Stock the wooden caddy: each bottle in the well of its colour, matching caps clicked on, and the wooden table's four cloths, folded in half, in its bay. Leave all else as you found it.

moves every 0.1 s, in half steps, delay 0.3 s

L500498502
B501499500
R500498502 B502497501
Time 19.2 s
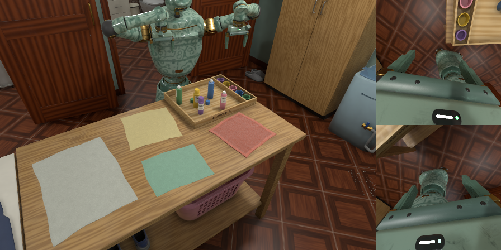C540 R463648601500600499404500472110e393608591 L574644611500600501404500472110e610607671

B504495503
L498500500 B506492505
B509489506
B511487507
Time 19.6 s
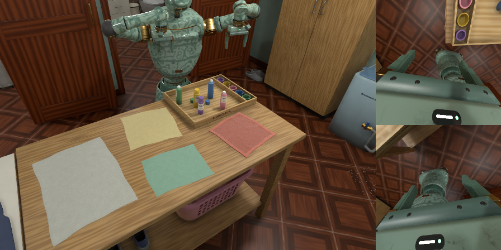C540 R463648600500600499404500472110e392608590 L573644611500600501404500472110e609606671

B513485509
B515482510
B517480511
B518478512
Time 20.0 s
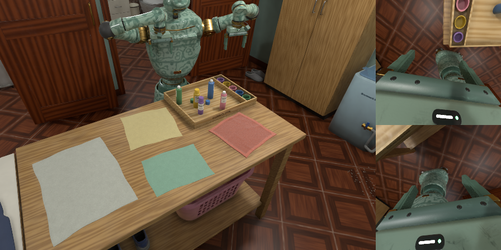C540 R461648595500600499405500470110e391608584 L571644608500600501404500470110e607607669

B520476514
B521475515
B522474515
B523473515
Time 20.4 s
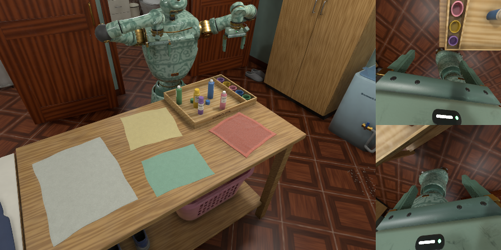C540 R459648585500600499406500467110e389608572 L568644601500600501406500467110e602607664

B524471516
B525470516
B525470517
B525470517
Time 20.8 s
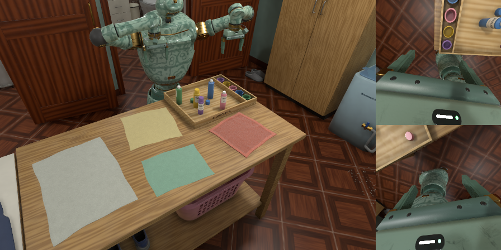C540 R456648572500600499407500463110e387608557 L565644594499600501407500463110e595607658

B525471517
B525471516
B524471516
B523472516
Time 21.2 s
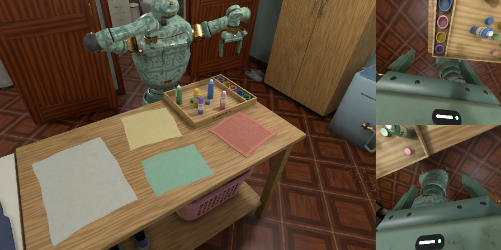C540 R453648557500600500409500458110e385608538 L561644584499600501409500458110e588607650

B523473516
B522474515
B521475514
B519477513
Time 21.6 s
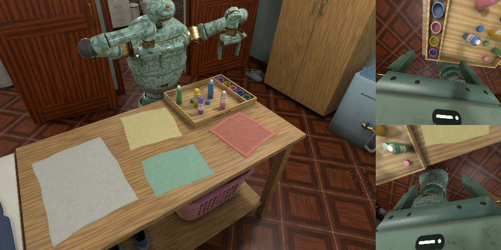C540 R452648543501600500411500454110e384608521 L558644575499600501411500454110e582607642

B517479512
B516481511
B514483509
B512485508
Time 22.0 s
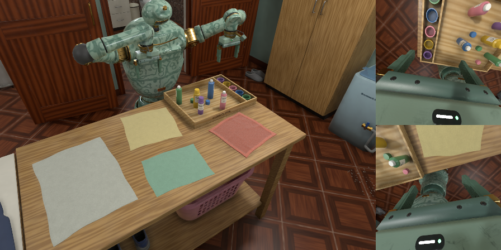C540 R451648531501600500413500450110e385608506 L555644567499600501413500450110e577607635

B510488507
B508490506
B506493504
B504496502
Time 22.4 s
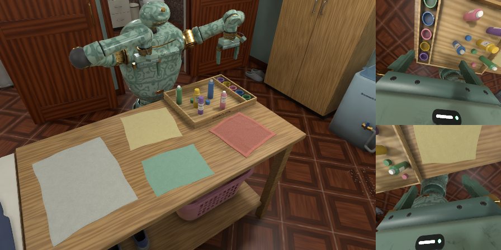C540 R450648523501600500415500448110e385608495 L554644562499600501415500448110e573607630

hold
hold
hold
hold
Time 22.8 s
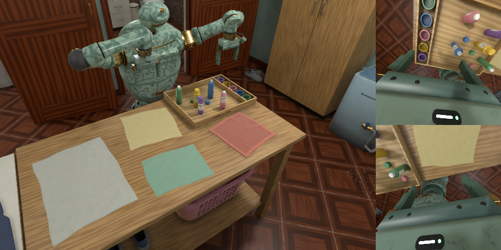C540 R450648519501600500415500447110e385608490 L554644560499600501415500447110e572607628

hold
L489508495500500500494
L478520491500500500483
L466530486
L459536482498500500489
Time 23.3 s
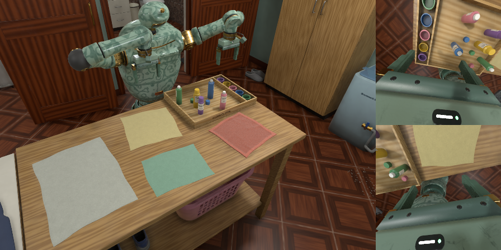C540 R450648520501600500415500447110e385608490 L554644560499600501415500447110e572607628

L454540479
L452540478500500500489
L454540479500500500500
L457536482498500500495
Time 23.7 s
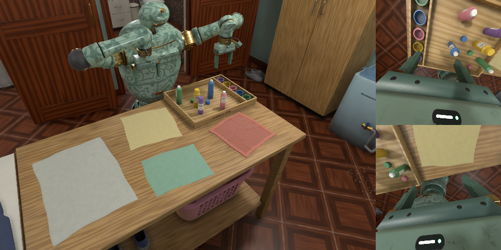C540 R450648520500600500415500447110e385608490 L547650557500600501415500447082e572607624

L466530486
L474522490
L487510495
L496502499
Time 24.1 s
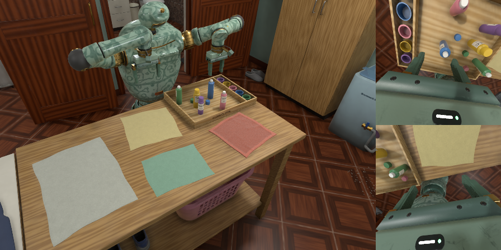C540 R450648520500600500415500447110e385608490 L538659553500600501415501447066e572608616

hold
hold
hold
L498514500500500500497
L498530500500500500495
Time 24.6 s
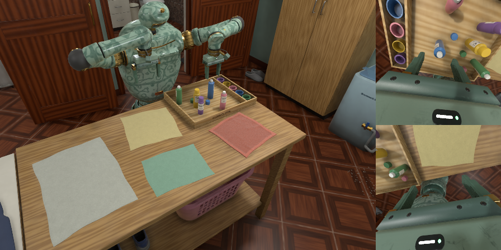C540 R450648520501600500415500447110e385608490 L534662551500600500415500447066e572609613

L498544500
L498552500500500500497
L498556501
L498554501
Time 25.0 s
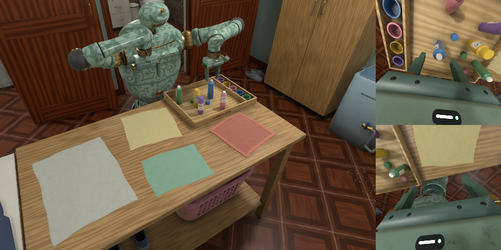C540 R450648520501600500415500447110e385608490 L534666551500600500415500447061e572611613

L498544500
L498534500
L498518500
L500504502500500500497
